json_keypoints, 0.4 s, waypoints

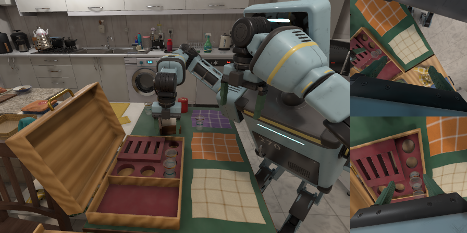R 452 -315 961, 1 0 -100, -76 65 -1, 74. L 361 -57 1137, 0 0 -100, 0 100 0, 110. Base. Camera 827 260 1386, -52 -72 -46, -81 59 -1
{"right": {"points": [450.0, -314.9, 1080.9, 487.3, -345.1, 961.3, 415.8, -284.2, 960.5]}, "left": {"points": [361.0, -56.5, 1256.9, 360.8, 8.5, 1136.8, 360.9, -121.5, 1136.9]}, "base": [0.0, 0.0, 0.000]}

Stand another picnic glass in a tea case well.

{"right": {"points": [463.7, -459.4, 1104.6, 506.5, -495.3, 988.5, 437.6, -431.9, 981.4]}, "left": {"points": [361.0, -56.6, 1256.9, 360.8, 8.3, 1136.9, 360.9, -121.7, 1137.0]}, "base": [0.0, 0.2, 0.000]}
